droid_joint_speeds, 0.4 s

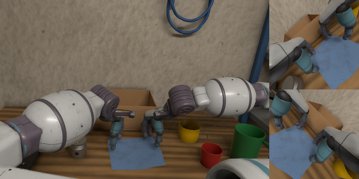R joints 129 11 -93 106 -122 76 -103, 665 240 933, 1 0 -100, 92 40 1, 54, tips 21 21 153, 30 96 154, 5 95 154. L joints -27 96 61 122 76 -56 30, 648 394 934, 0 -1 -100, -97 23 0, 54, tips 21 -21 153, 30 -95 155, 6 -95 154. Torso joints 329. Camera -117 417 1447, 93 -11 -35, -9 -99 7

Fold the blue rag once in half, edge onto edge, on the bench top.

[-0.06, 0.01, -0.05, 0.01, -0.09, -0.04, 0.03, 0.54, 0.000, 0.000, 0.000, 0.000, 0.000, 0.000, 0.000, 0.000, 0.000, -0.05, 0.02, -0.07, 0.03, -0.17, 0.06, 0.20, 0.54, 0.000, 0.000, 0.000, 0.000, 0.000, 0.000, 0.000, 0.000, 0.000, 0.000]
